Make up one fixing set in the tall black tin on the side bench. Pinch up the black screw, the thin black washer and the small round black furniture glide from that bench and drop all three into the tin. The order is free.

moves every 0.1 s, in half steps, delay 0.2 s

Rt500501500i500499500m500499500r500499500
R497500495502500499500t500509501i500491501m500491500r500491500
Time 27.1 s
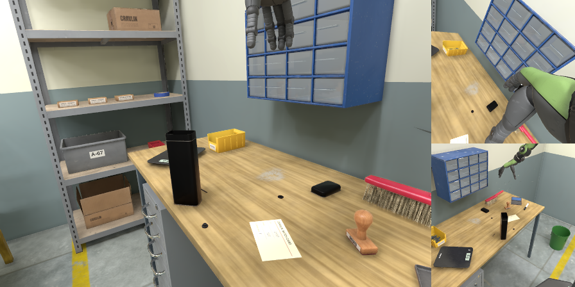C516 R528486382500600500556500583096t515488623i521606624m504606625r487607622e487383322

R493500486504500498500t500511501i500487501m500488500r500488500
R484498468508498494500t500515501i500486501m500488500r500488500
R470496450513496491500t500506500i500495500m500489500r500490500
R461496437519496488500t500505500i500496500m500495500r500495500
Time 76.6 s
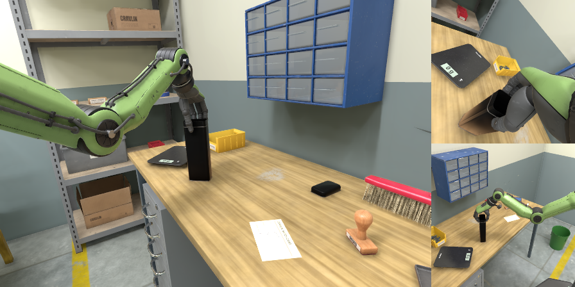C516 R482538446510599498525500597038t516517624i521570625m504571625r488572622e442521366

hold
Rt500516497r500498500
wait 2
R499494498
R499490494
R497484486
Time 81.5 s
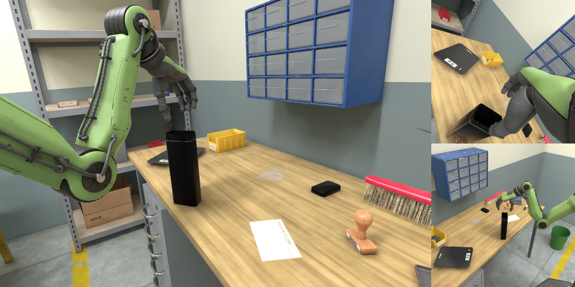C516 R476518408515599507540488591067t515506625i521588626m504588626r487589622e442536352

hold
R500496500
R500500500500500500500
hold
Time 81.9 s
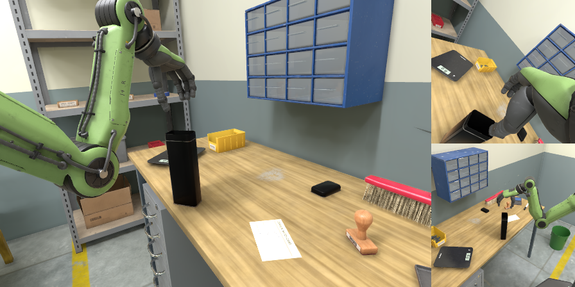C516 R476513408517598512541482590067t515506625i521588626m504588626r487589622e443535353

hold
hold
hold
hold
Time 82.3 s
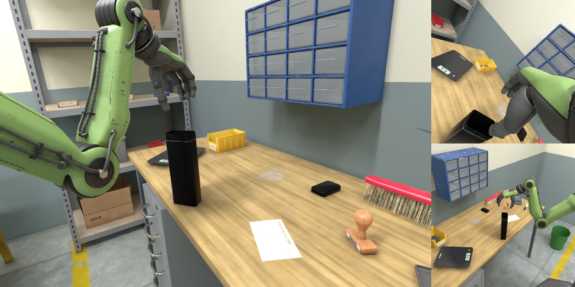C516 R476513408517598512541482589067t515506625i521588626m504588626r487589622e443535353

hold
hold
hold
hold
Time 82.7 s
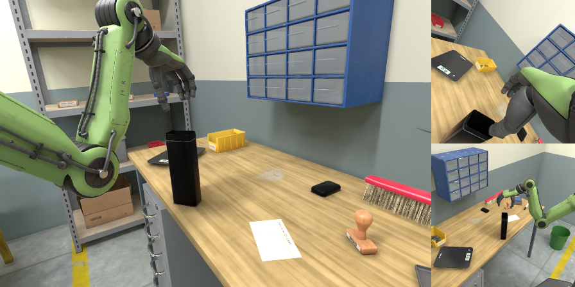C516 R476513408517598512541482589067t515506625i521588626m504588626r487589622e443535353

done
